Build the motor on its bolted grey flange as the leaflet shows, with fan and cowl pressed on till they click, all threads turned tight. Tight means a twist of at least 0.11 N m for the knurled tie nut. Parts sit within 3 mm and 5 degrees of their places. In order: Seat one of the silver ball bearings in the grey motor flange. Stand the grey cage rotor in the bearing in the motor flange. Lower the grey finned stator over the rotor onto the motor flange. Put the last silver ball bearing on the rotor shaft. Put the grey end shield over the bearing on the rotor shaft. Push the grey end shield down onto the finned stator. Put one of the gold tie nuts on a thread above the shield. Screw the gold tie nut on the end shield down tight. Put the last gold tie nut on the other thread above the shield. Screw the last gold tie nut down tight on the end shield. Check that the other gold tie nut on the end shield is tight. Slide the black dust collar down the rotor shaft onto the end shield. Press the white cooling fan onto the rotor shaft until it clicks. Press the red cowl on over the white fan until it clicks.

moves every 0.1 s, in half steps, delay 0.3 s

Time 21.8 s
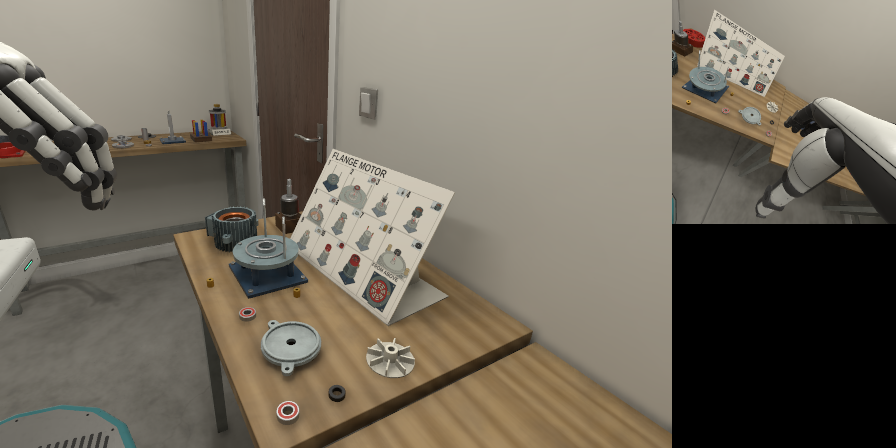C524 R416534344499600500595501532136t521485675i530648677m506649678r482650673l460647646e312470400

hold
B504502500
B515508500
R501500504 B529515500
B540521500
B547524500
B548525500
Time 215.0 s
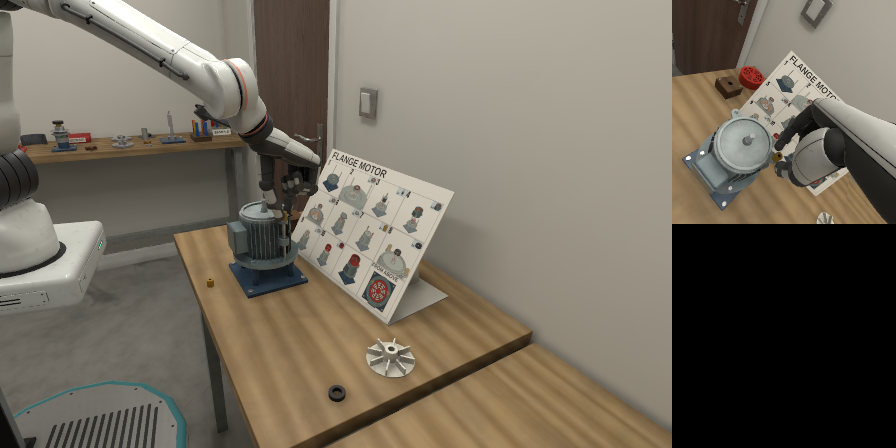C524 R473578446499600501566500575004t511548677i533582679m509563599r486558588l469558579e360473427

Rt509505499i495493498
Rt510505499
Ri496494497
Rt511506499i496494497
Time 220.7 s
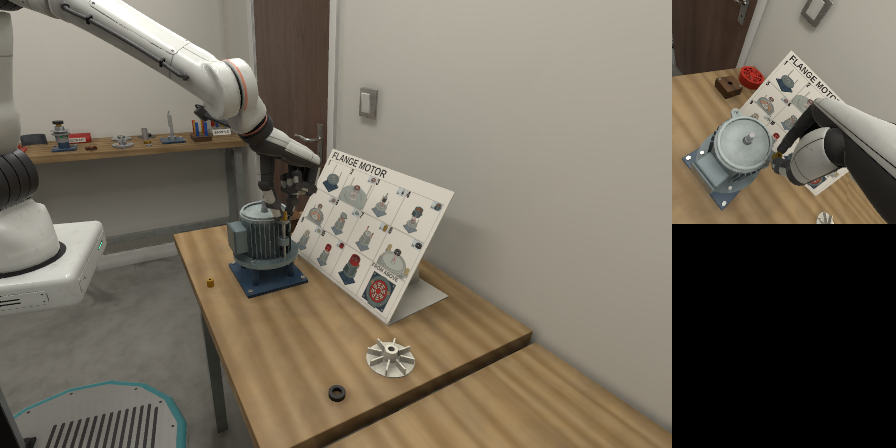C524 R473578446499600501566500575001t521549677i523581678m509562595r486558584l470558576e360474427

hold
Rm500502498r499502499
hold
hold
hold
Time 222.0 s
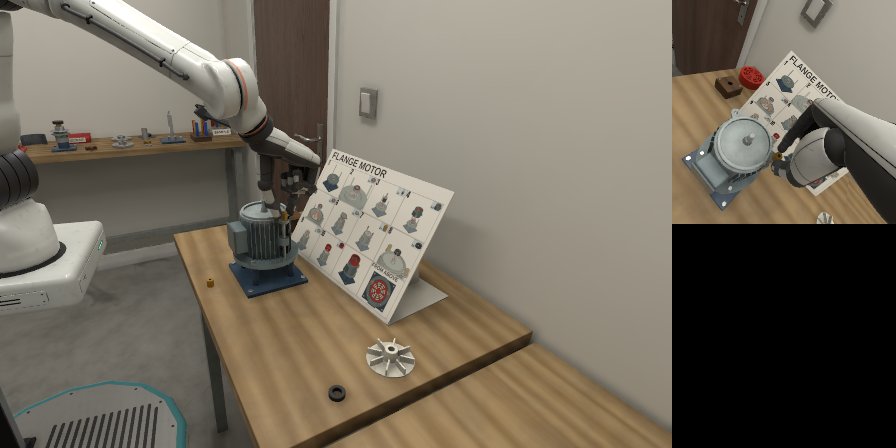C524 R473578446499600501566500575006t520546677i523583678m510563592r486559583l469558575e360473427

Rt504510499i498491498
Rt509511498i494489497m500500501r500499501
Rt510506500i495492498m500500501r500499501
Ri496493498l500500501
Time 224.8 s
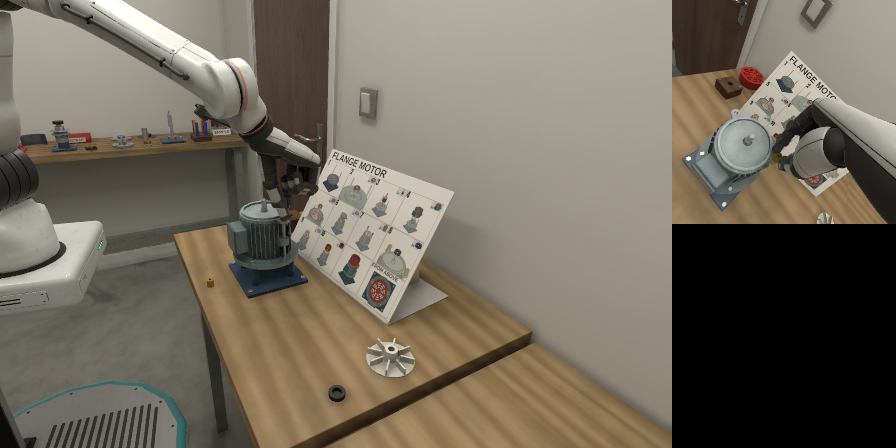C524 R473578446499600501566500575000t509555677i533576678m509563599r486558589l469558579e360474427

Rt514507498i496492497
R496498499500500500500t514508498
hold
Rt509505498i500493497
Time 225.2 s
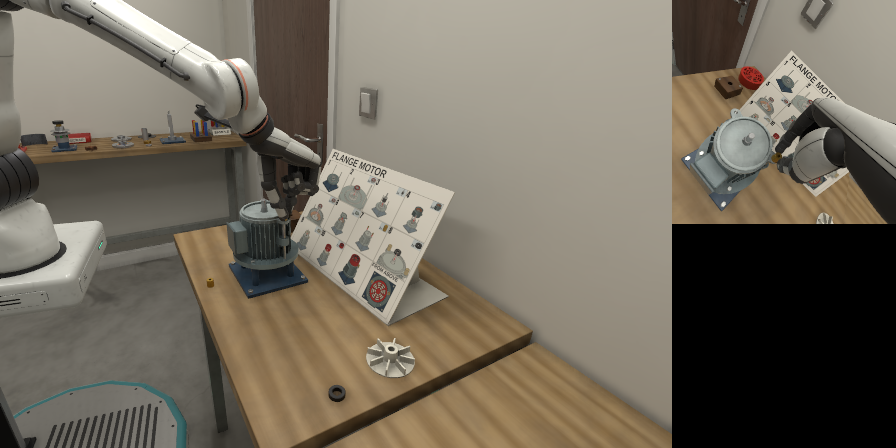C524 R473578446500600501566500575000t512553676i526579678m509563599r486558589l469558579e360474427

Rt508497500i499500499
Rt508492501i499506500
Rt507492501
hold
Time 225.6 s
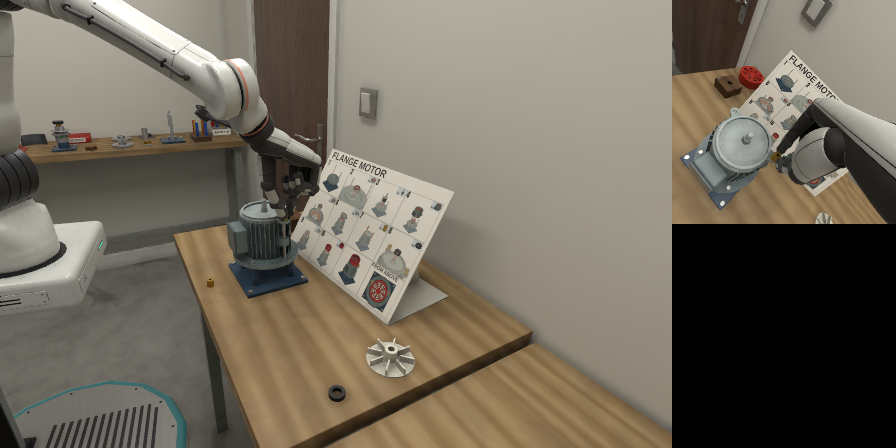C524 R473578446500600501566500575000t515553675i523580678m509563599r486558589l469558579e360474427

Rt500498500
R499498498t499500500
Rt500501500
Rt500501500m500500502r500500501l500500501
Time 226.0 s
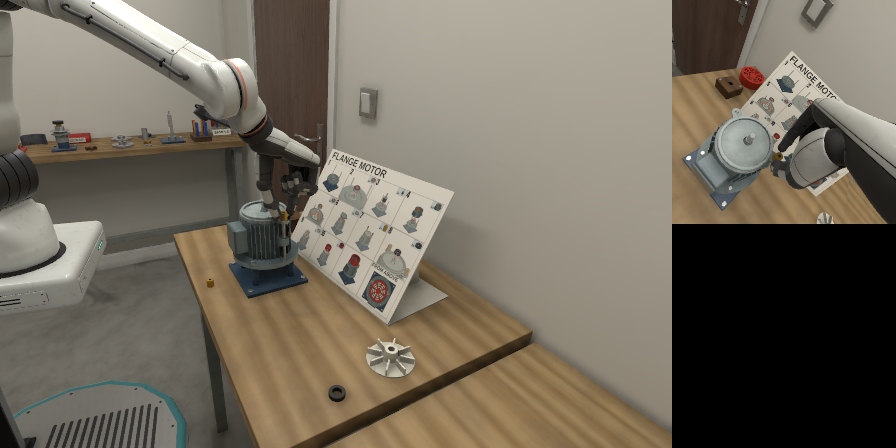C524 R473578446499600501566500575008t522545676i523585678m509563599r486558589l469558579e360473427

Rt500501500i499502500m499500503r500500503l500500502
Rm499500503l500500502
Rt500496500i499505500m499500503r500500503l500500502
Rt499493500i499508500r500499502l500499502
Rt500494500m500499502
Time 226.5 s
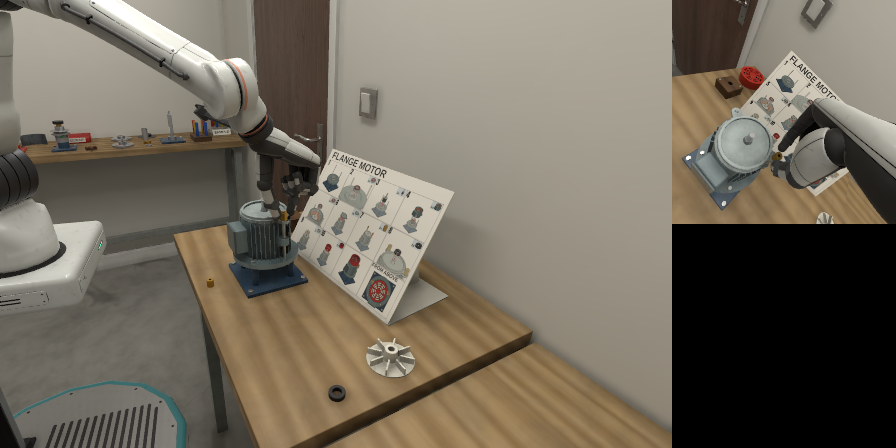C524 R473578446499600501566500575008t522545676i522586678m509563601r486558590l469558580e360474427

Rr500499501l501499501
Rm500499501l501499501
Rt500499500m500499501
R498494501l501499501
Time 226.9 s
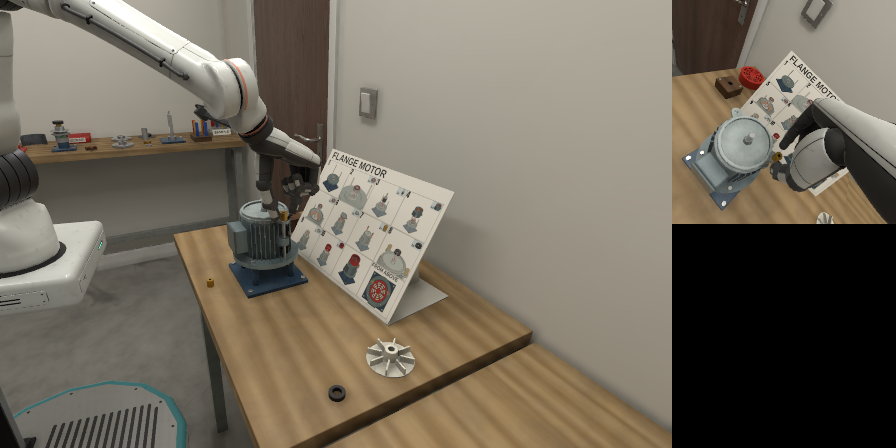C524 R473578446499600501566500575017t521540676i522593678m509563604r486557593l469557583e360474427

R498486501
R497476499
R497466499
R497462499i501500500
R498468501m499500500
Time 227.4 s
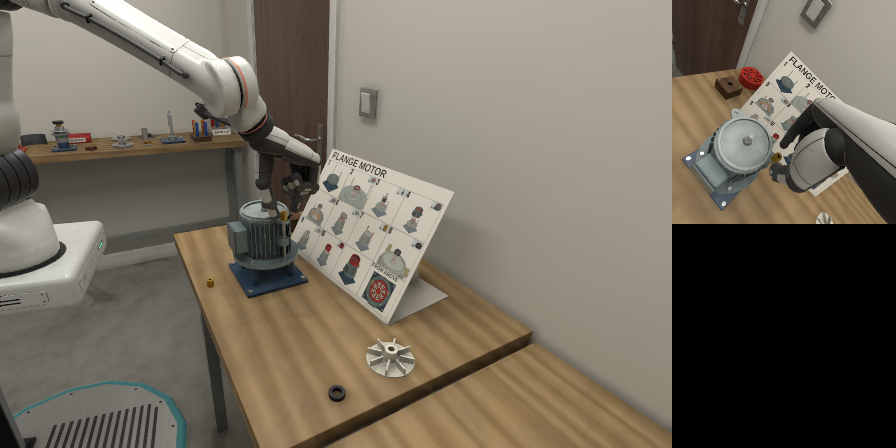C524 R473577446499600501566500575018t521538676i521594678m509562606r486557594l470556584e360473427

R500480500
R500490500
R497496499
hold
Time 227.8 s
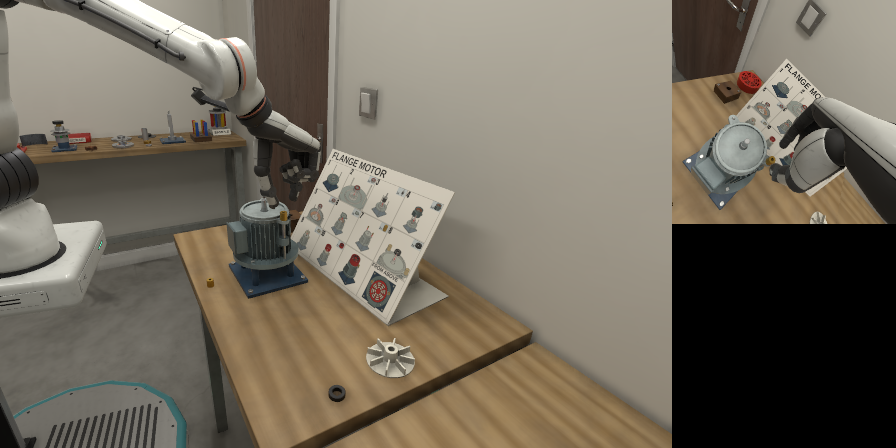C524 R473570446500600501566500575018t521538676i522594678m509562606r486557594l470556584e357473427

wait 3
Rt500496501i500506501m500500503
Rt500482503i502519503m499502522
Rt500465502i505539502m497526554
Rt501460500i506540499m498561565
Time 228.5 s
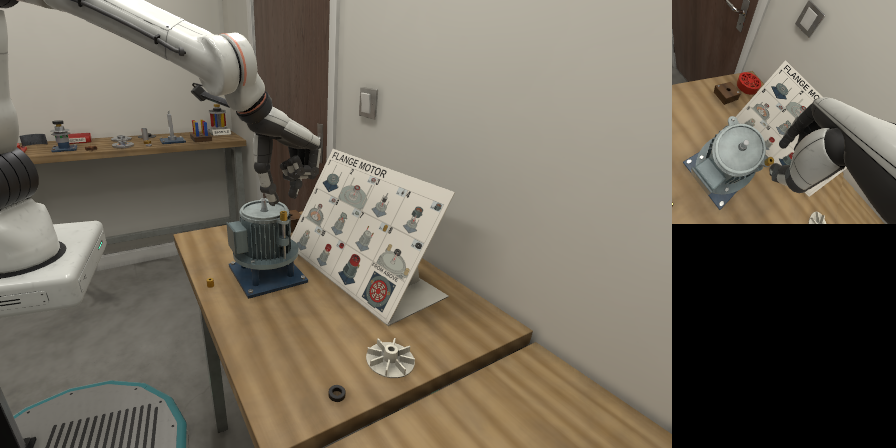C524 R473569446499600501566500575018t521538676i523594678m508562606r486557594l470556584e357473427

Rt500464496i506529497m500575547
Ri507518496m502560517
Rm503532501
hold
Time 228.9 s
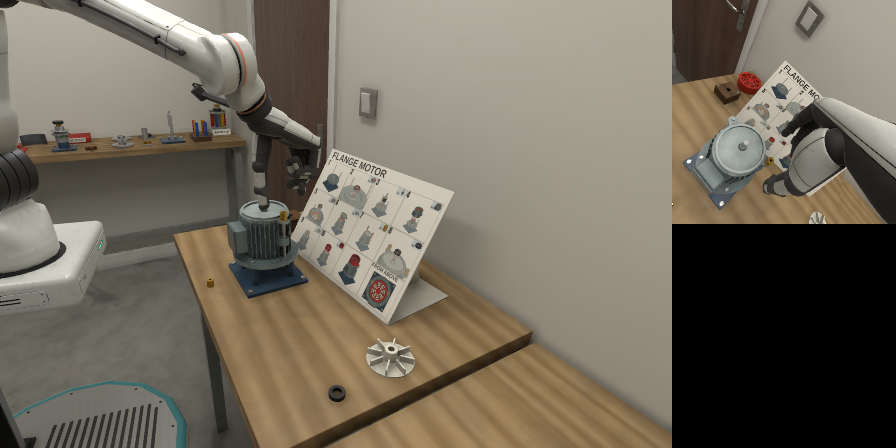C524 R473569446499600501566500575064t521513679i526624681m507574648r486557594l470556584e357473427

hold
R498496501t500507501i500498500m501497500
R498492501t500512501i500492500m500491500
R497490499500496500500t500515501i500490500m500488500
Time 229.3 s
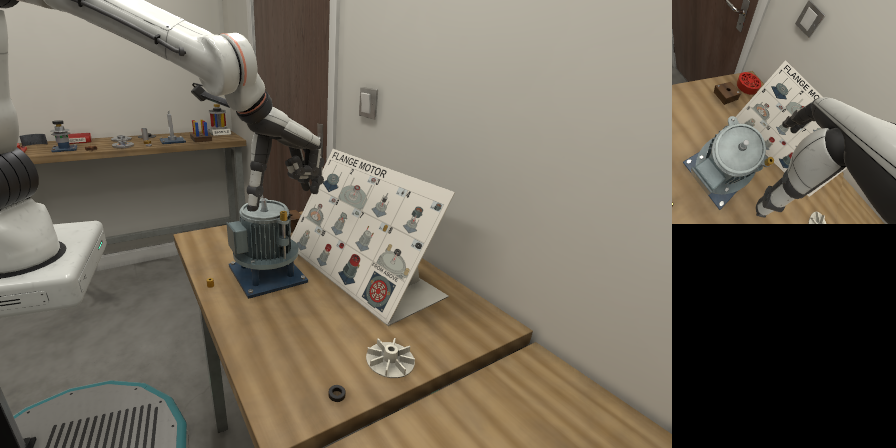C524 R473569446499600501566500575136t521485675i534646678m508648678r486557594l470556584e357473427

R497492499500494500500t500512500m500488500
R497494499502490499500t500512500i500492499m500488500
R497496499501486497500t500512500i500490500m500488500
R497498499501482497500t500513500i500489500m500488500
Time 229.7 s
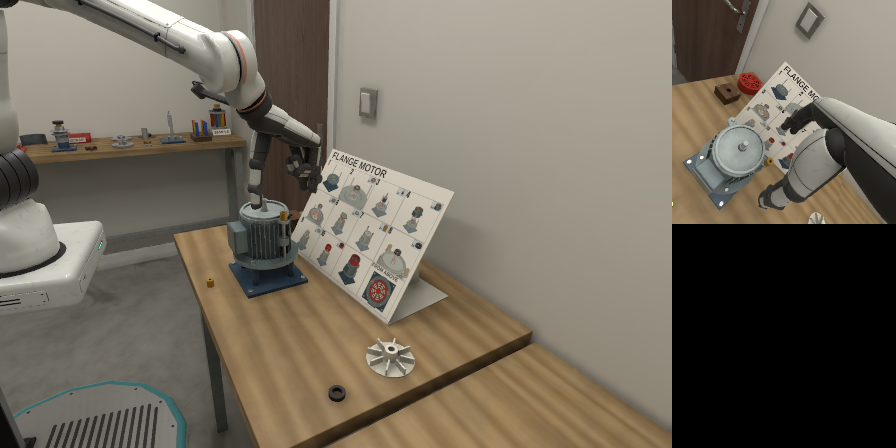C524 R473568446499600501565500576120t521497677i534637679m509640678r486557594l470556584e357473427

R497500499504480499500t500511500i500489500m500488500
R497502497504478499500t500510500i500489500m500488500
R497502497504476499500t500509500i500489500m500488500
R497502499504474499500t500509500i500488500m500488500
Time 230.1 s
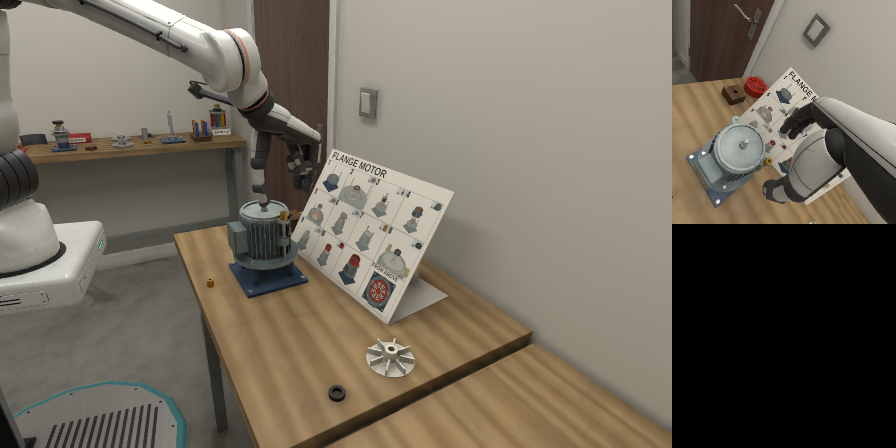C524 R473567446501600502557498582092t521512677i534626678m509625678r486557594l470556584e359473427

R497502499504474499500t500509500i500488500m500488500
R497502499504476499500t500509500i500488500m500488500
R497502499504478499500t500509500i500487500m500488500
R497502499504478499500t500509500i500487500m500488500
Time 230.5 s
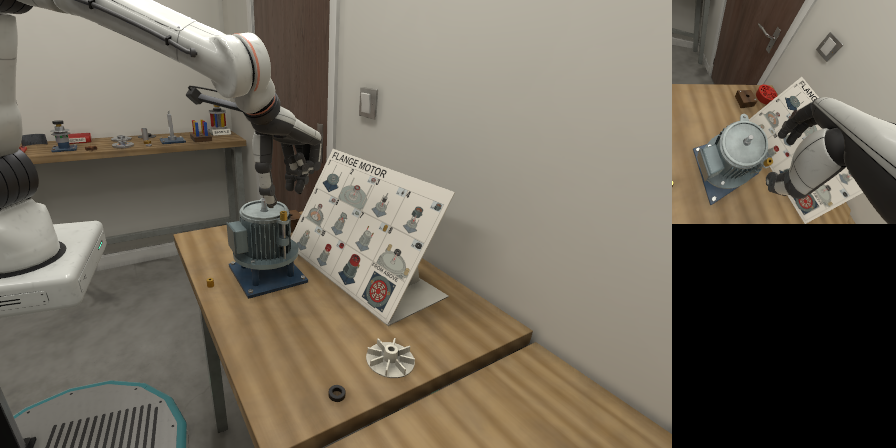C524 R472567446502600505541495591065t521524677i534611678m509610678r486557594l470556584e364475425

R497502497502480499500t500510500i500494500m500495500
R497502497503484501500t500509500i500494500m500495500
R497500499503486501500t500504499i500495499m500496499r500500499l500500499
R497500499503486501500t500501500i500497500m500497500r499500500l500500501
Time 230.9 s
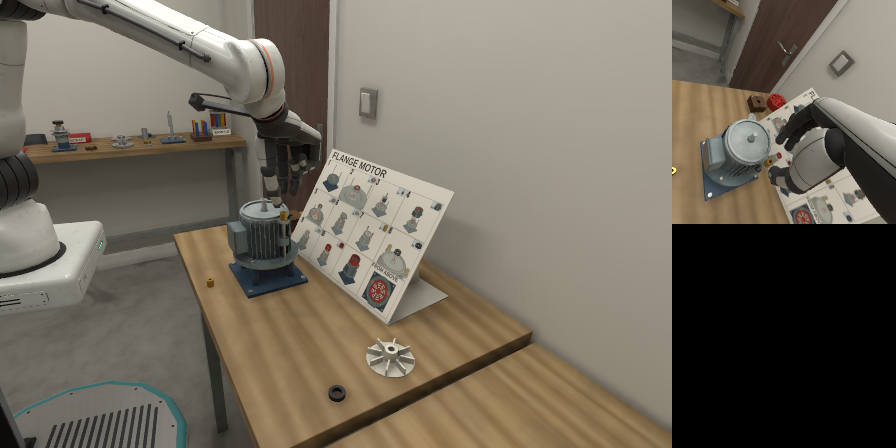C524 R472568446502600508524492597038t521535677i534595678m509594678r486557594l470556584e370477424

R496502501502488499500t500503499i500497499m500498499l500500501
R497508499t501511497i499495498m500496498r500501497l500500498
R496512499500498500500t500501500i500499500m501500500r501500500l501500500
R496514499t500504500i500499500m500498500r500500498l500500498
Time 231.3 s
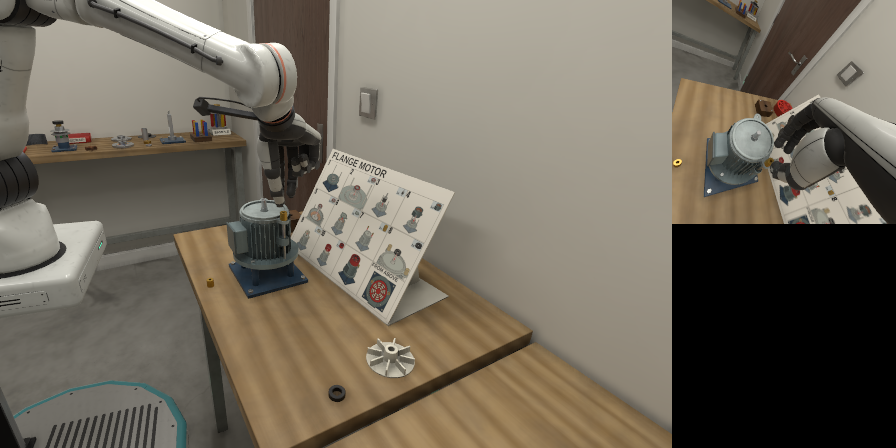C524 R472568445501599510512490599024t521542676i534588678m509588678r486557594l470556584e374480423

R497512499t500506498i500497499m500496499r500500496l501501496
R497508499t500497501i500502501m500502501r500500501l500500501
Ri500504501
R498500501r500500503l500500503
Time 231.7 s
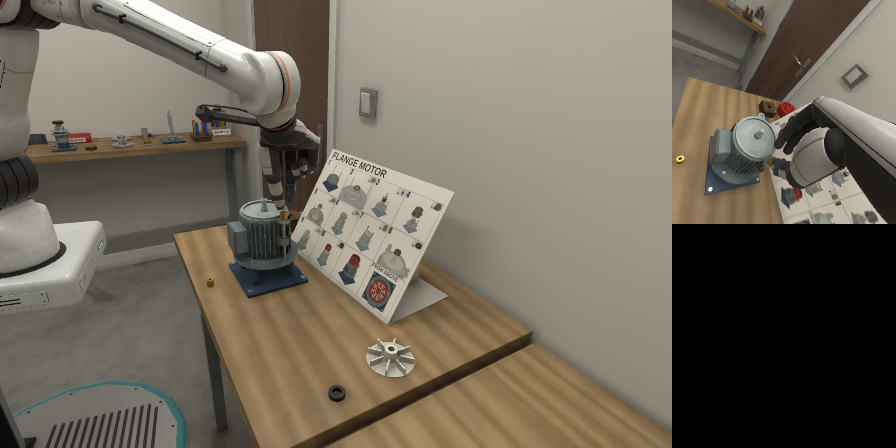C524 R472571445501599510509490599018t522547676i533586678m509587677r486557593l470555584e375480423

Rr500500501l500500501
hold
hold
R497508499
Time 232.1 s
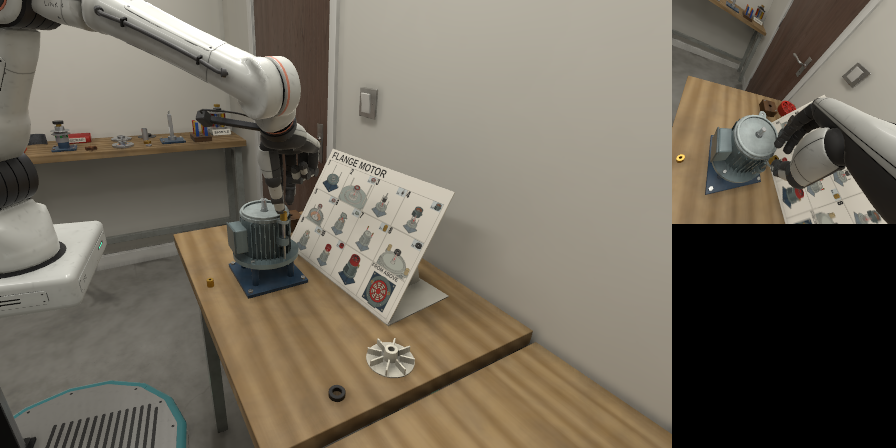C524 R472573445501599510509490599023t522545677i533589678m509589678r486557593l470556584e376480422

R499518498
R501520497
R499516498
R497512499
R498510501
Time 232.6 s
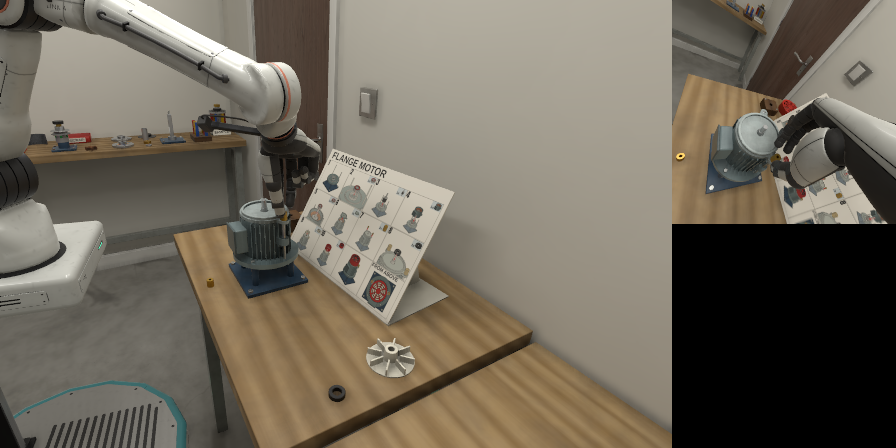C524 R472575445501599510509490599023t522544677i533589678m509589678r486557594l470555585e377481422

R498506501
hold
hold
Rt500503500i500498500m500497500
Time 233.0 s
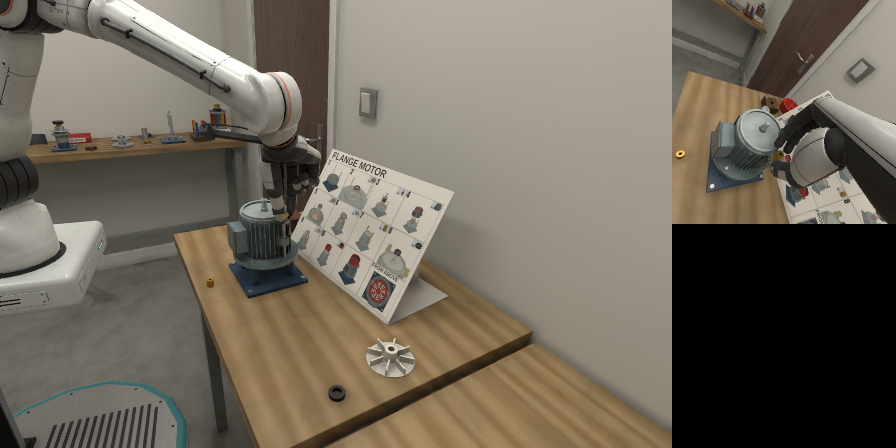C524 R472578445501599510509490599023t522544677i533589678m509589678r486557594l470555585e378482422

Rt500505500i500496500m500494500
Rt500505500i500495500
Rt500505500i500495500m500494500
Rt500504500i500495500m500494500
Rt500504500i500494500m500494500
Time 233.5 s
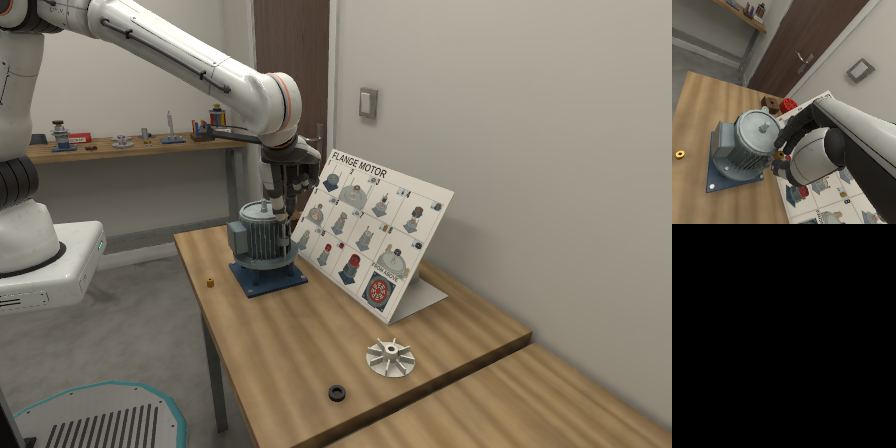C524 R472578445501599511509489599017t522548677i533587678m509585678r486557594l470555585e378482422

Rt499500500i500494500m500499500
Rt500505499i500497499m499496498
Rt501516495i499494497m499492496r500501497l501500497
Rt502525490i498490495m499487493r500500496l501501496
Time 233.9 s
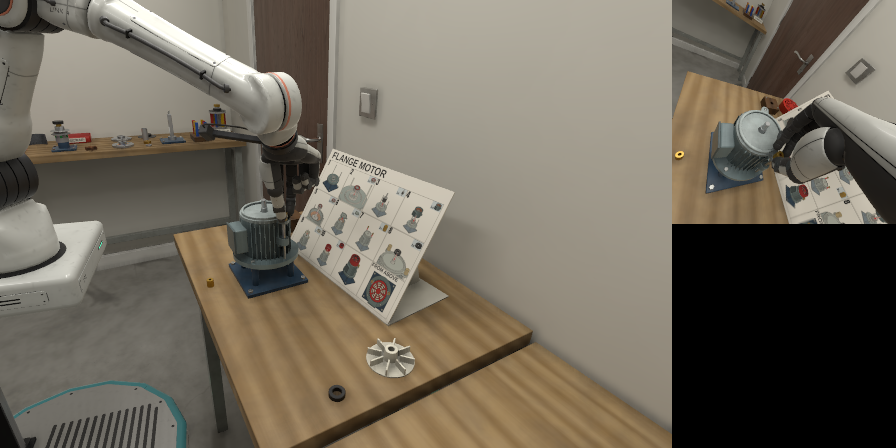C524 R472578445501599511509489599009t522551677i534583679m509580679r486557594l470555585e378482422

Rt503527489i497489495m499486493r500500496
Ri497489496r499500496l501501496
Rr499500496
Rr500500496l501501497
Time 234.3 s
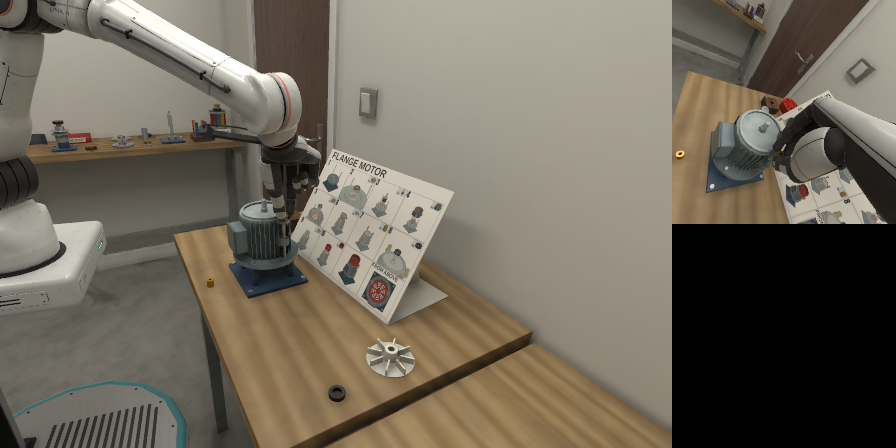C524 R472578445501599511509489599004t522554676i534580677m509578678r486557590l470556581e378482422

R498500501500500500500t502525491i498489496r500501496l500501497
hold
Rr500501496l500501497
hold
